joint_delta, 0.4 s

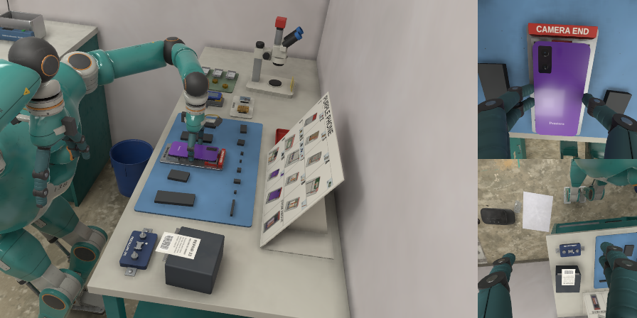R joints 142 95 -61 125 136 -112 -16, 307 -251 275, 0 0 -100, 0 100 0, 126, tips 0 -75 146, 12 74 147, -12 74 147. L joints 100 74 -60 117 -85 95 -21, 460 210 41, -1 2 -100, 5 -100 -2, 71, tips 0 46 145, 12 -42 147, -12 -42 147. Torso joints 361. Base. Camera 694 -777 782, -7 79 -60, 98 15 9

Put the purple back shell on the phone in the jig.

L499500500501499499500507t500504500i500496500m500496500
